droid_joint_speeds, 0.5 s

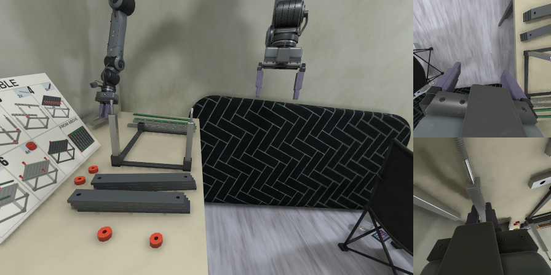R joints 8 46 -86 48 18 10 -101, 262 -458 39, 47 17 -86, -21 97 8, 19. L joints -17 4 7 114 -10 -86 6, 373 312 302, 20 10 -97, 1 -99 -10, 94. Torso joints 758. Base. Camera 960 284 381, -88 -25 -40, -32 94 12

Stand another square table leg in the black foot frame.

[-0.39, 0.12, 0.52, 0.49, 0.10, -0.07, 1.04, 1.00, 0.00, 0.00, 0.00, 0.00, 0.00, 0.00, 0.00, 0.00, 0.000, 0.000, 0.000, 0.000]
